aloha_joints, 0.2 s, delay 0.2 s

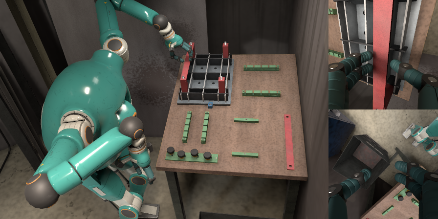R joints 26 111 16 132 -61 92 99, 310 -322 258, 0 0 -100, -68 73 0, 39, tips 0 -29 146, 12 27 147, -12 27 147. L joints 98 140 -98 139 -92 46 -157, 320 460 151, 41 -1 -91, -91 0 -41, 28, tips 0 20 143, 12 -25 147, -12 -25 147. Torso joints 434. Base. Camera 651 -1001 1267, -23 68 -69, 97 18 -14
[1.704, 2.441, -1.703, 2.423, -1.612, 0.799, -2.743, 0.22, 0.000, 0.020, 0.143, 0.012, -0.025, 0.147, -0.012, -0.025, 0.147, 0.453, 1.937, 0.285, 2.295, -1.059, 1.612, 1.723, 0.31, 0.000, -0.029, 0.146, 0.012, 0.027, 0.147, -0.012, 0.027, 0.147, 0.434, 0.000, 0.000, 0.000]

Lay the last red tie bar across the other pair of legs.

[1.697, 2.368, -1.518, 2.408, -1.612, 0.969, -2.415, 0.30, 0.000, 0.027, 0.145, 0.012, -0.028, 0.147, -0.012, -0.027, 0.146, 0.451, 1.942, 0.283, 2.294, -1.058, 1.608, 1.721, 0.31, 0.000, -0.029, 0.146, 0.012, 0.028, 0.147, -0.012, 0.028, 0.147, 0.434, 0.000, 0.000, 0.000]
